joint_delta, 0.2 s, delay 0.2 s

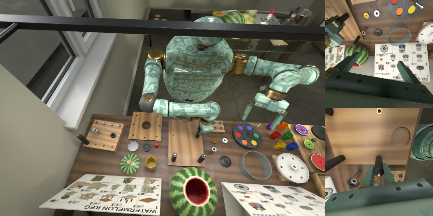R joints 101 7 -90 98 -126 109 131, 433 35 112, 0 0 -100, -97 -25 0, 25. L joints 123 66 -80 126 127 -104 74, 473 249 309, 48 -16 -86, 34 94 1, 110. Torso joints 249. Base. Camera 810 -176 877, -56 -2 -83, -5 100 1

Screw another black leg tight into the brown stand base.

R471497528500453542751489 L500501500500500500500500 B500500500
